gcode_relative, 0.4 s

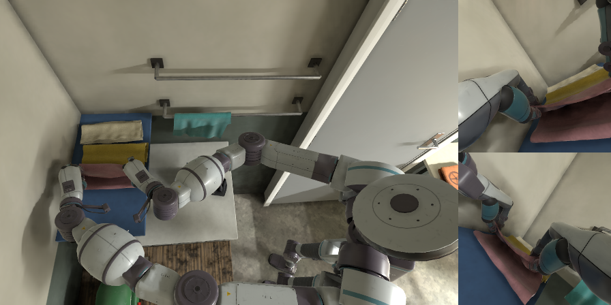R 905 43 1240, 54 -31 -78, 67 -40 63, 0, tips 22 48 154, 30 65 155, 5 61 154. L 1076 127 1238, 44 -44 -78, -55 56 -62, 0, tips 21 -46 154, 31 -64 155, 6 -59 154. Base. Camera 467 364 2227, 10 -48 -87, -93 -35 8

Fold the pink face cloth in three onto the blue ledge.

T1 G91 G1 X-4.4 Y10.8 Z-4.1 A1.2 B2.4 C0.1 S0.0
T2 G91 G1 X-5.1 Y11.7 Z-3.9 A1.9 B2.0 C0.1 S0.3
